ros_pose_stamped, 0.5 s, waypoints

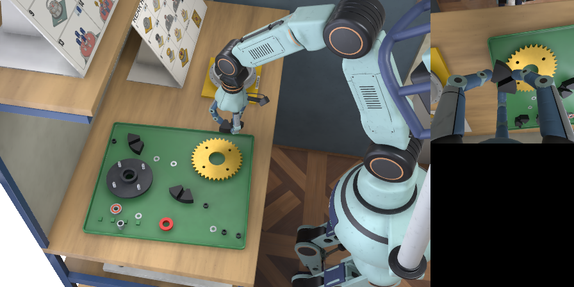R 394 -130 97, -1 2 -100, 56 83 1, 40, tips 0 -28 146, 23 14 146, -25 14 146. Base. Camera 290 795 1255, 9 -59 -81, -98 -17 1
pose: {position: {x: 0.3943, y: -0.1299, z: 0.0974}, orientation: {x: -0.294, y: -0.956, z: -0.007, w: 0.007}}
gripper: {position: 0.0398}
thumb: {thumb_x: 0.0000, thumb_y: -0.0279, thumb_z: 0.1463}
index: {index_x: 0.0232, index_y: 0.0135, index_z: 0.1464}
middle: {middle_x: -0.0254, middle_y: 0.0140, middle_z: 0.1462}
base: {forward: 0.0000, left: 0.0000, turn_left: 0.000}

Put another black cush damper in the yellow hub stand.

pose: {position: {x: 0.4166, y: -0.2774, z: 0.0965}, orientation: {x: -0.452, y: -0.892, z: -0.003, w: 0.007}}
gripper: {position: 0.0247}
thumb: {thumb_x: 0.0000, thumb_y: -0.0255, thumb_z: 0.1450}
index: {index_x: 0.0196, index_y: 0.0106, index_z: 0.1452}
middle: {middle_x: -0.0204, middle_y: 0.0130, middle_z: 0.1452}
base: {forward: 0.0000, left: 0.0001, turn_left: 0.000}
